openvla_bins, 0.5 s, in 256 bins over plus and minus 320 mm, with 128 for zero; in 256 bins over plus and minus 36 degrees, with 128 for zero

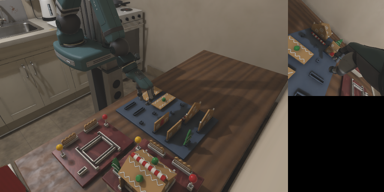R 4 16 778, 4 82 58, 72 38 -58, 24, tips 15 27 124, 24 66 125, 6 66 125. Base. Camera 1456, 0 -79 -61

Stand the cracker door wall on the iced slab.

144 138 117 129 130 128 63 128 128 128 128 128 128 128 128 128 128 128 128
